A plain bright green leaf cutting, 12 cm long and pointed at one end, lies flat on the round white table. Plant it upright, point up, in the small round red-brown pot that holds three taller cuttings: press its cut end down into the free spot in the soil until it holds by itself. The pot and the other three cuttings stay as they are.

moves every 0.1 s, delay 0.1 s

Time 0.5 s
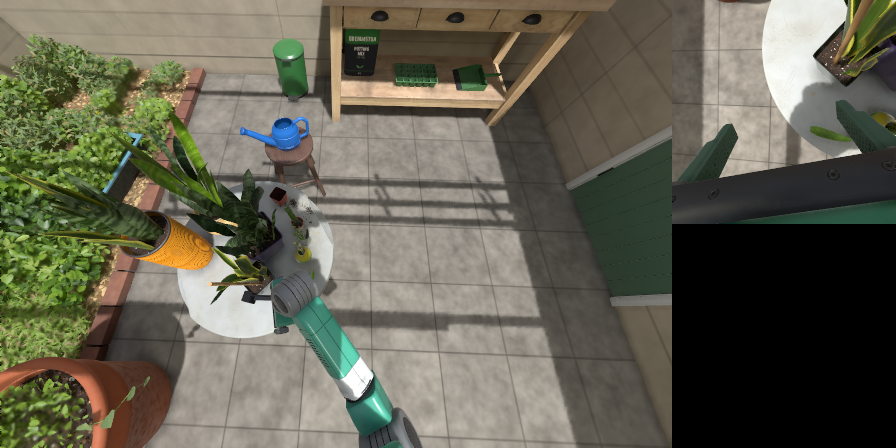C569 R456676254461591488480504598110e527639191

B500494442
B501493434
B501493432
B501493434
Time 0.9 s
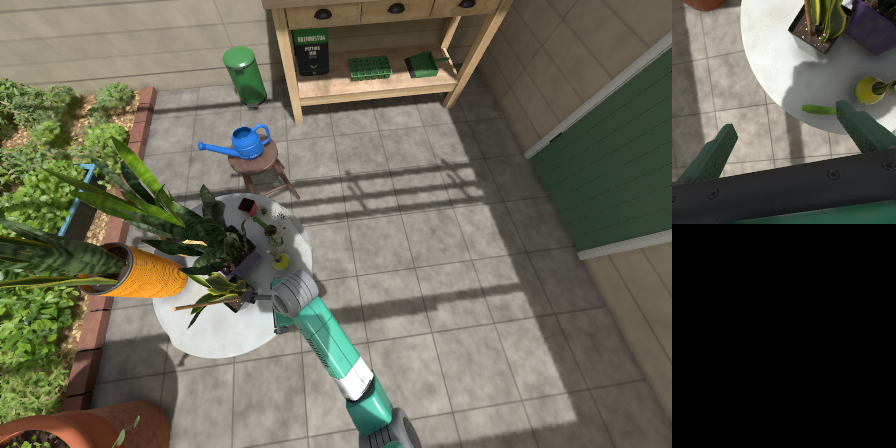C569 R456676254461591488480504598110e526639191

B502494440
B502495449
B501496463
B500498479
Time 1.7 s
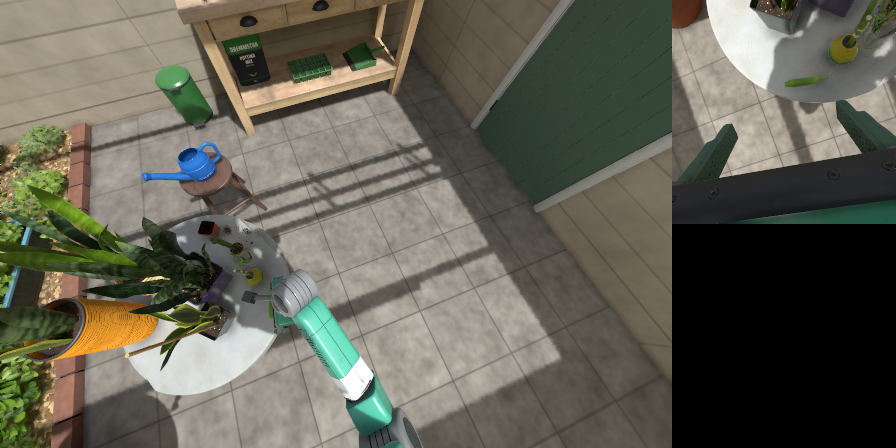C569 R456676254461591488480504598110e526639191

hold
R497498500501504501500
R495496500502509503494
R493494499503513504500
R492493499504516504495
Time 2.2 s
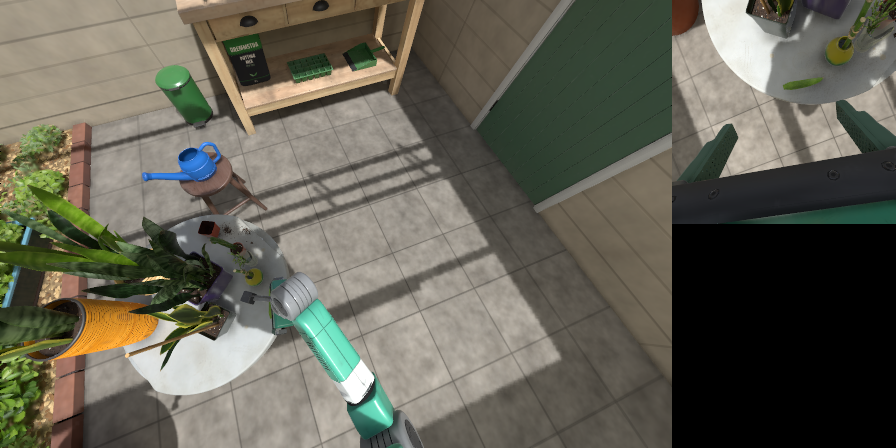C569 R455675254458591492486503599106e528639189

R490492500504517505500
R491492500504517506496
R491492500505517506500e512494485
R491492499505517505497e512494486
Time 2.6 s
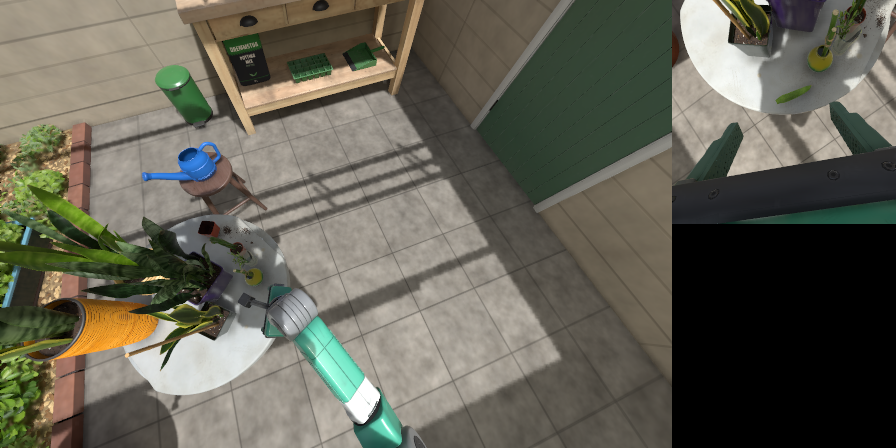C569 R451672254452588507510497599097e531637183

R491492499504517505500e508495486
R491491500504518506496
R492492500504517505500
R492492499504517505497e496498480
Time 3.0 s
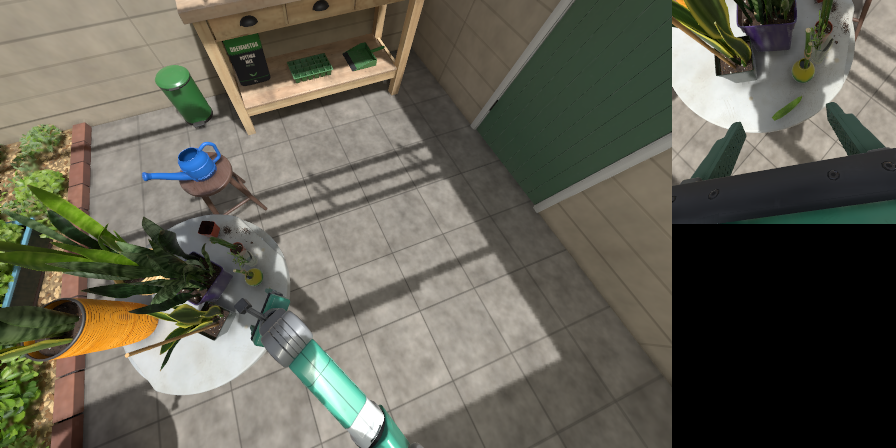C569 R447668254450583525535493593090e535635177

R492492500505517505500e491499476
R492492499505517505496e486500474
R493492499504517505500e480501470
R493491499504518505497e467500460
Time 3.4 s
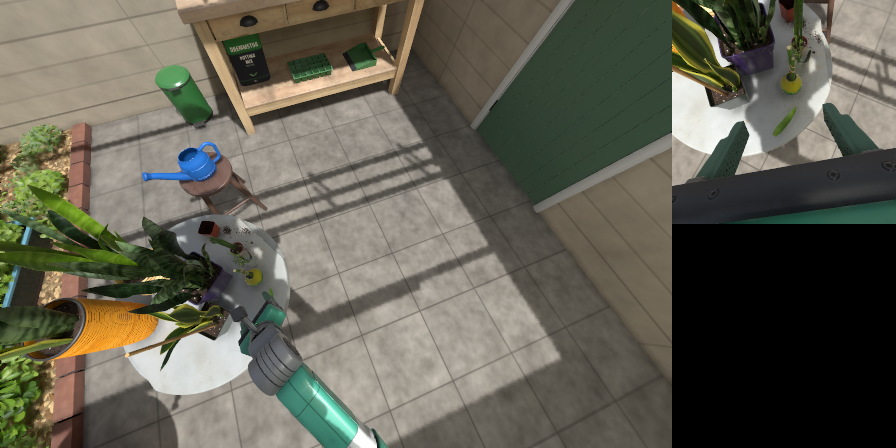C569 R444665254453577543558490581083e531635167

R493492499504518505500e454497452
R492492499504517505496e446492449
R493492499505517505500e443486451
R494491499505517505497e441480453
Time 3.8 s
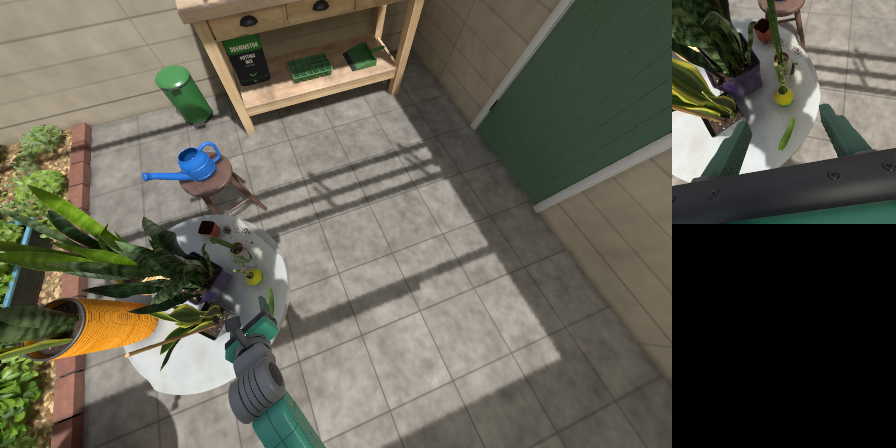C569 R441662253460571558577491563076e513633149

R493491499505517505500e438473456
R493491499504517505496e435466461
R494492499504518506500e434460466
R494492499505518506497e432453471
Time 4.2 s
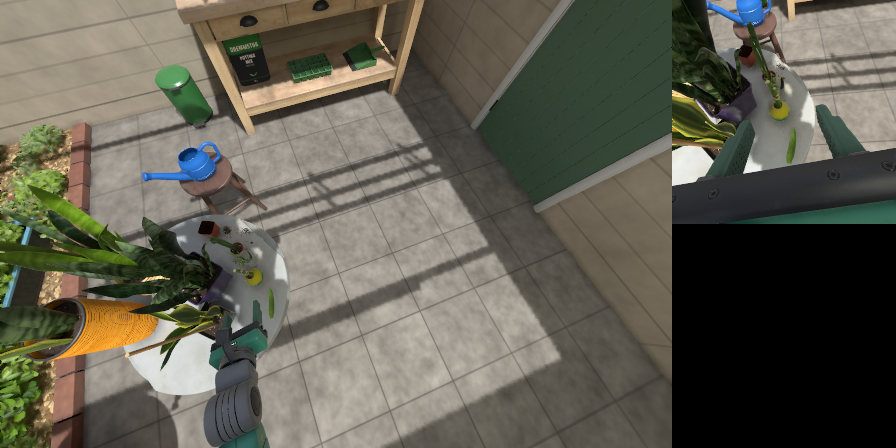C569 R438658253472565571591494542069e487623131

R494492498505517505500e432447479
R494492498504516504500e436445487
R496494498503511503500e460463495
R499498499e485485498
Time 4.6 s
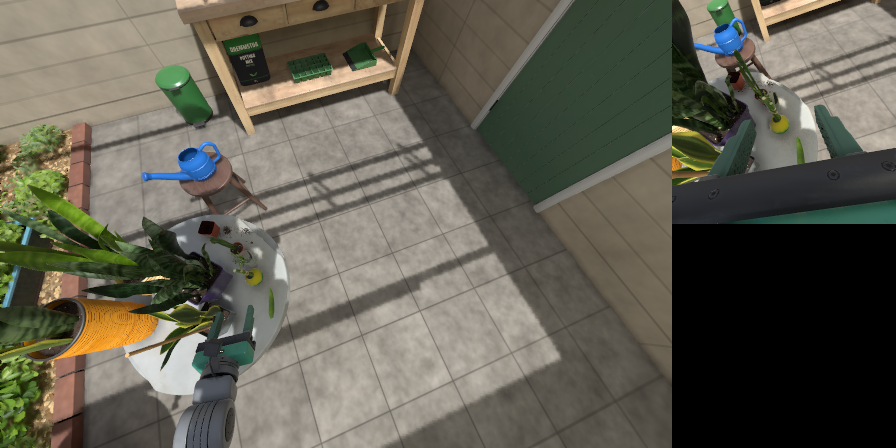C569 R436654253486558580598499518066e460602122

Re498498500
hold
hold
hold
